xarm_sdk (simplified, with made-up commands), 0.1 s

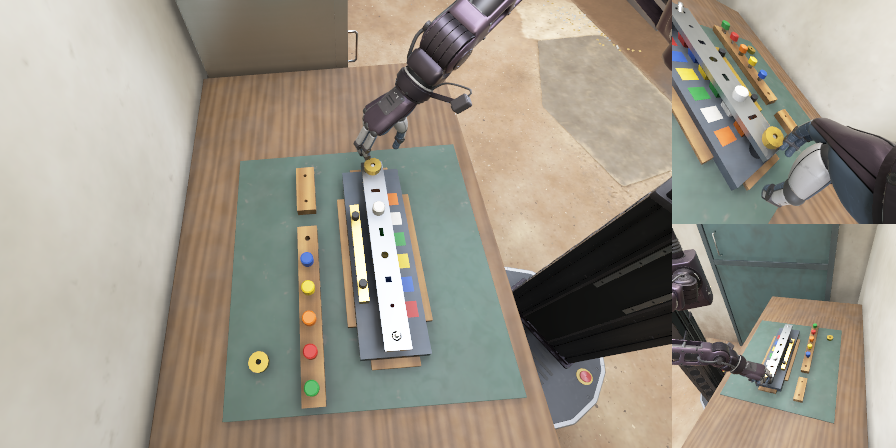R 277 -478 82, 0 0 -100, 98 -20 0, 46, tips 13 10 105, 18 70 105, 5 68 106, -9 34 55, -18 33 49. Base. Camera 574 -166 599, -24 -40 -89, -82 56 -3
arm.set_servo_cartesian([277.3, -477.9, 82.0, -180.0, -0.2, 78.3])
arm.set_gripper_position(486)
arm.move_thumb(12.7, 10.2, 104.7)
arm.move_index(18.4, 69.8, 105.3)
arm.move_middle(5.3, 68.1, 105.5)
arm.move_ring(-8.7, 34.1, 55.1)
arm.move_little(-18.3, 33.2, 49.4)
base.move(0.0, 0.0, 0.0)

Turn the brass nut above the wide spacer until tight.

arm.set_servo_cartesian([261.8, -467.0, 82.5, -179.9, -0.2, 78.5])
arm.set_gripper_position(443)
arm.move_thumb(12.7, 10.4, 104.7)
arm.move_index(19.0, 61.6, 104.3)
arm.move_middle(5.3, 68.1, 105.7)
arm.move_ring(-8.8, 33.8, 55.2)
arm.move_little(-18.0, 33.2, 49.4)
base.move(0.2, 0.0, 0.0)
